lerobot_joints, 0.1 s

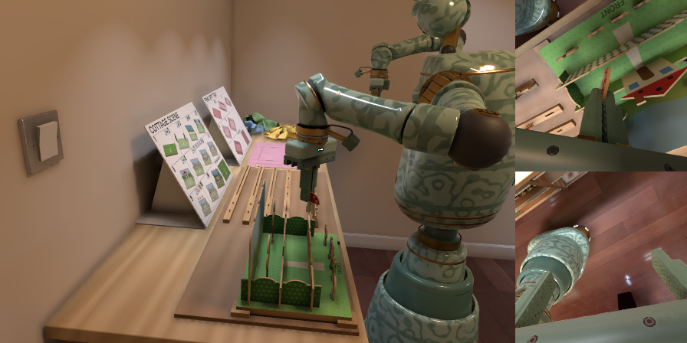R joints 31 121 -19 138 -92 89 -173, 283 -384 231, -1 0 -100, 0 -100 0, 110. L joints 124 101 -110 121 129 -119 35, 322 481 159, 0 0 -100, 44 90 0, 2. Torso joints 317. Base. Camera 143 1210 461, 35 -88 -32, -92 -39 3
{"right_j1.pos": 31.0, "right_j2.pos": 120.5, "right_j3.pos": -19.0, "right_j4.pos": 137.8, "right_j5.pos": -91.5, "right_j6.pos": 89.1, "right_j7.pos": -172.9, "right_grip.pos": 100, "left_j1.pos": 123.6, "left_j2.pos": 101.4, "left_j3.pos": -110.0, "left_j4.pos": 120.9, "left_j5.pos": 129.1, "left_j6.pos": -119.5, "left_j7.pos": 35.0, "left_grip.pos": 2, "t1.pos": 317.3, "forward.pos": 0.0, "left.pos": 0.0, "turn_left.pos": 0.0}

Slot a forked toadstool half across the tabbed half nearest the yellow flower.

{"right_j1.pos": 30.7, "right_j2.pos": 120.4, "right_j3.pos": -19.0, "right_j4.pos": 137.8, "right_j5.pos": -91.8, "right_j6.pos": 88.9, "right_j7.pos": -172.7, "right_grip.pos": 100, "left_j1.pos": 123.3, "left_j2.pos": 105.4, "left_j3.pos": -107.7, "left_j4.pos": 118.9, "left_j5.pos": 130.2, "left_j6.pos": -122.9, "left_j7.pos": 40.0, "left_grip.pos": 0, "t1.pos": 318.5, "forward.pos": 0.1, "left.pos": -0.1, "turn_left.pos": 0.0}
